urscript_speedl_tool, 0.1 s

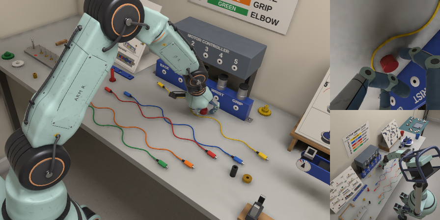R 197 716 873, 28 90 35, 55 -44 71, 50, tips 0 29 103, 31 17 147, -31 18 146. Base. Camera 729, 5 64 77, 100 -8 0

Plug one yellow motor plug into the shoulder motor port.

speedl(in_tool([0.000, 0.000, 0.000, 0.00, 0.00, 0.00]), a=5)
rq_move(188)
set_thumb([0.000, 0.000, 0.000])
set_index([-0.046, -0.025, 0.005])
set_middle([0.046, -0.026, 0.005])
set_base([0.000, 0.000, 0.00])
